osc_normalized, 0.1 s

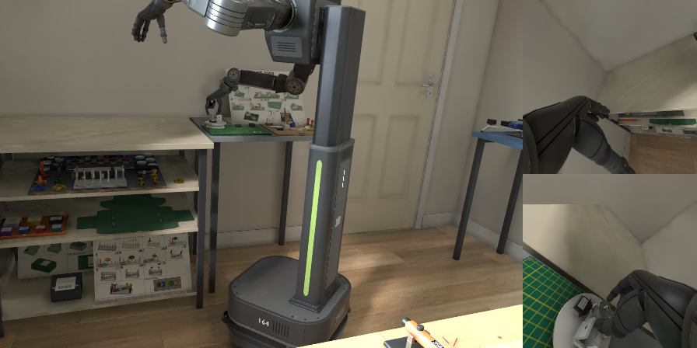R 563 -187 876, 4 -2 -100, 75 66 2, 18, tips 12 18 104, 13 60 105, 5 37 60, -9 35 53, -19 33 48. L 380 402 1195, 0 0 -100, -100 0 0, 81, tips 13 10 103, 18 -89 104, 3 -90 105, -11 -90 102, -24 -88 86. Base. Camera -635 1472 1205, 46 -84 -29, -86 -50 6

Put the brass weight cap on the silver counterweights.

[0.000, 0.000, 0.000, 0.000, 0.000, 0.000, 0.54, 0.000, 0.000, 0.000, 0.000, 0.000, 0.000, 0.000, 0.000, 0.000, 0.000, 0.000, 0.007, 0.000, 0.000, 0.000, 0.000, 0.000, 0.000, 0.000, 0.000, 0.000, -1.00, 0.000, 0.000, 0.000, 0.000, 0.000, 0.000, 0.000, 0.000, 0.000, 0.000, 0.000, 0.000, 0.000, 0.000, 0.000, 0.000, 0.000, 0.000]
